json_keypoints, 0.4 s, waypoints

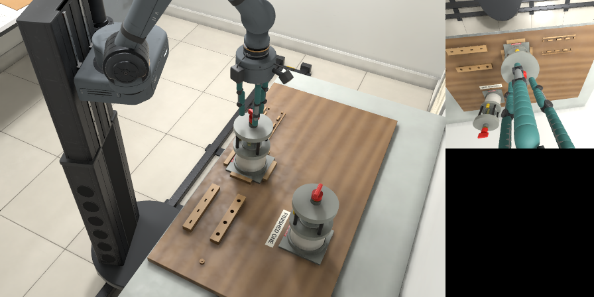R 437 -66 234, 0 0 -100, -30 95 -1, 46. Base. Camera 482 -1013 1070, -9 69 -72, 99 13 0
{"arm": {"points": [436.8, -65.3, 353.6, 447.1, -97.1, 233.8, 427.5, -34.5, 233.4]}, "base": [0.0, 0.0, 0.000]}

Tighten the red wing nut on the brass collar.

{"arm": {"points": [438.3, -63.2, 353.6, 458.9, -89.7, 233.8, 419.2, -37.4, 233.4]}, "base": [-0.1, -0.2, 0.000]}
